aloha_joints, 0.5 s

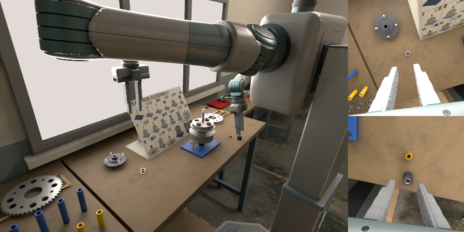R joints 74 38 -116 135 -114 75 -92, 302 -172 60, -20 -5 -98, 25 -97 -1, 45. L joints 122 78 -123 129 95 -85 49, 428 420 298, 0 0 -100, -1 -100 0, 32. Torso joints 869. Base. Camera -228 752 579, 71 -58 -40, -63 -78 1
[2.137, 1.355, -2.138, 2.251, 1.651, -1.486, 0.850, 0.25, 1.284, 0.656, -2.033, 2.350, -1.985, 1.308, -1.614, 0.35, 0.869, 0.000, 0.000, 0.000]

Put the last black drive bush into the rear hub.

[2.137, 1.355, -2.138, 2.250, 1.651, -1.486, 0.850, 0.25, 1.238, 0.654, -2.051, 2.297, -2.033, 1.283, -1.640, 0.35, 0.869, 0.000, 0.000, 0.000]
